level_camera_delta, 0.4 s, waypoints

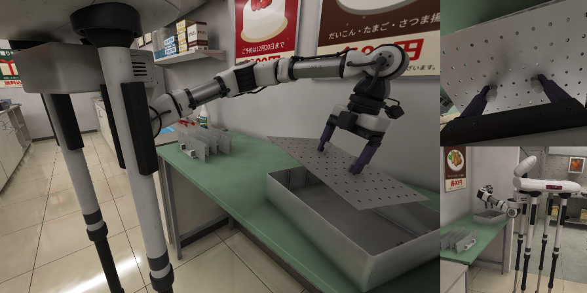R 291 206 470, -23 97 10, 31 17 -93, 99. Base. Camera 376, -1 33 94, 100 4 0

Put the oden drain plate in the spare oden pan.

R511548476501500503490 B500500500
